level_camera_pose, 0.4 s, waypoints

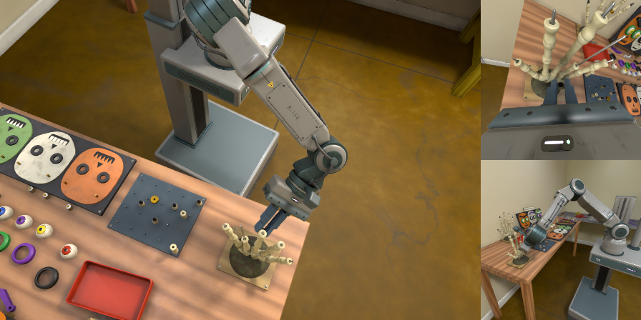R 77 742 223, -56 63 -54, -83 -49 29, 13. Base. Camera 871, 3 88 48, 100 -3 0
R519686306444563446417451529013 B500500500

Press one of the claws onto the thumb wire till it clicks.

R539681297435557449425441529000
